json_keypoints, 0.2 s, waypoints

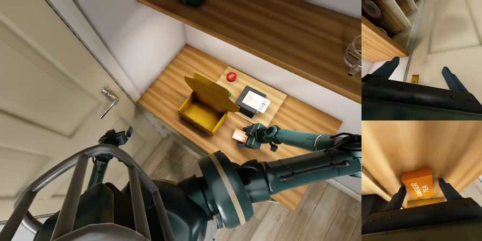R 221 -439 18, 36 33 -87, -67 74 0, 84. L 466 119 125, 64 -10 -76, 16 99 0, 110. Base. Camera 60 -171 953, 37 -1 -93, -37 -92 -13
{"right": {"points": [177.8, -478.8, 122.8, 256.1, -477.2, 18.2, 186.5, -400.6, 18.5]}, "left": {"points": [389.0, 131.0, 216.0, 476.9, 182.7, 125.2, 455.8, 54.4, 124.9]}, "base": [0.0, 0.0, 0.000]}

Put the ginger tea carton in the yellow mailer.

{"right": {"points": [178.2, -479.3, 122.9, 246.1, -465.5, 18.4, 196.8, -412.3, 18.6]}, "base": [-0.2, 0.2, 0.000]}
